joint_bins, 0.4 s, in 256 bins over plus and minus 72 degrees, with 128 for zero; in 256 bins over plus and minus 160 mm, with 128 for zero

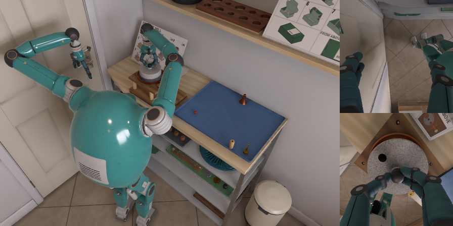R joints 116 19 -78 55 -74 95 -61, 501 73 215, 0 0 -100, 54 -84 0, 16, tips 0 -17 145, 12 16 146, -12 17 147. L joints 80 121 -50 131 -57 94 -74, 251 377 239, 0 -1 -100, -35 -94 1, 126, tips 0 75 145, 12 -74 147, -12 -74 147. Torso joints 481. Base. Camera -657 -621 1198, 62 30 -73, 43 -90 0

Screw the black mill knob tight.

131 127 122 126 133 126 213 2 128 128 128 128 128 128 128 128 128 128 128 128 128 128 128 128 255 128 128 128 128 128 128 128 128 128 128 128 128 128
